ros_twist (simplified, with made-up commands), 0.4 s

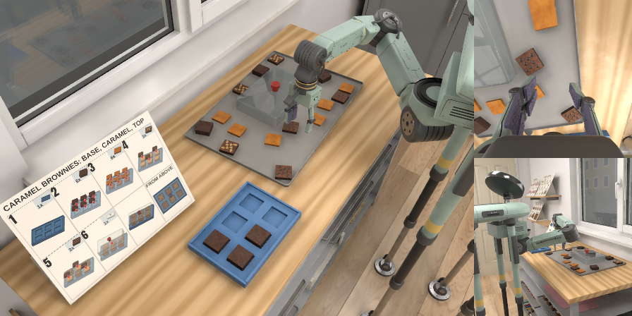R 575 48 92, 0 1 -100, -94 35 0, 60. Base. Camera 340 1008 989, 29 -61 -74, -90 -43 0

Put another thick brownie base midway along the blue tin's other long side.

twist: {linear: {x: 0.021, y: -0.283, z: 0.002}, angular: {x: 0.00, y: -0.01, z: -0.11}}
gripper: {position: 0.060}
cmd_vel: {linear: {x: 0.000, y: 0.000}, angular: {z: 0.000}}
